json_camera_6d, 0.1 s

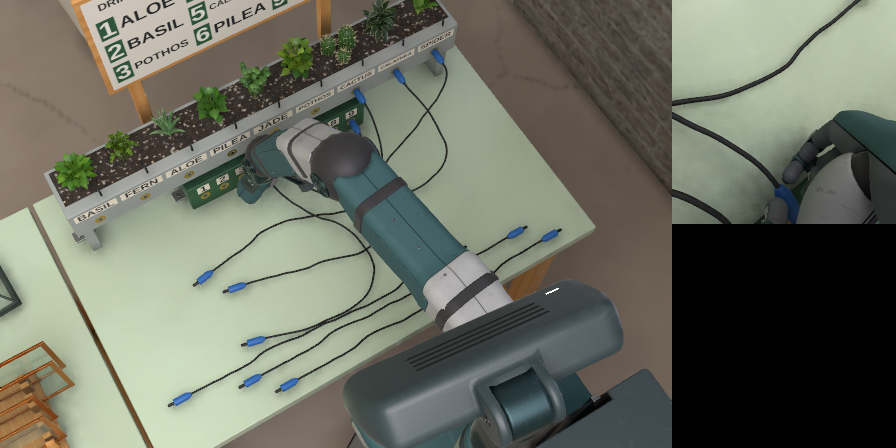R -133 -93 1866, 27 -26 93, -69 62 38, 9, tips 19 30 106, 18 64 108, 6 43 68. Base. Camera 1684, -1 -42 -91
{"arm": {"position": [-0.133, -0.093, 1.866], "rotation": [0.675, 0.738, 0.013, -0.686, 0.621, 0.379], "gripper": 0.009, "thumb": [0.019, 0.030, 0.106], "index": [0.018, 0.064, 0.108], "middle": [0.006, 0.043, 0.068]}, "base": [0.000, 0.000, 0.000]}

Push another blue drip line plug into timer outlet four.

{"arm": {"position": [-0.133, -0.093, 1.866], "rotation": [0.675, 0.738, 0.011, -0.685, 0.621, 0.381], "gripper": 0.009, "thumb": [0.018, 0.030, 0.106], "index": [0.017, 0.065, 0.108], "middle": [0.006, 0.043, 0.072]}, "base": [0.000, 0.000, 0.000]}
